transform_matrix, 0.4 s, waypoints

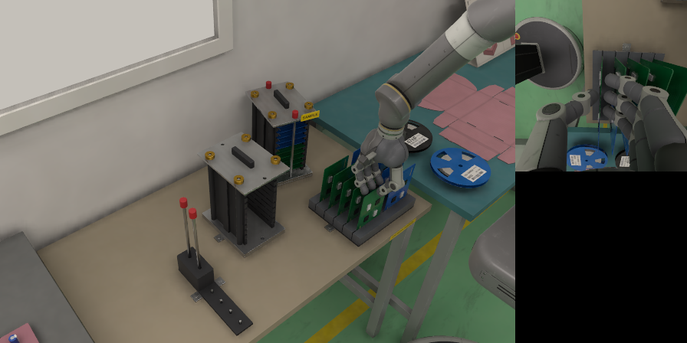R 470 49 936, 0 0 -100, 100 -1 0, 8, tips 0 -17 175, 30 14 178, 0 15 178, -30 15 178. Base. Camera -55 920 1826, 57 -49 -66, -64 -77 1
matrix: 0.014 1.000 -0.002 0.470 1.000 -0.014 0.001 0.049 0.001 -0.002 -1.000 0.936; gripper: 0.008; thumb: 0.000 -0.017 0.175; index: 0.030 0.014 0.178; middle: 0.000 0.015 0.178; ring: -0.030 0.015 0.178
base: 0.000 0.000 0.000

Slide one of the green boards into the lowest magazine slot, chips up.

matrix: 0.013 1.000 0.001 0.470 1.000 -0.013 0.001 0.049 0.001 0.001 -1.000 0.926; gripper: 0.009; thumb: 0.000 -0.017 0.176; index: 0.030 0.016 0.178; middle: 0.000 0.015 0.179; ring: -0.030 0.014 0.178
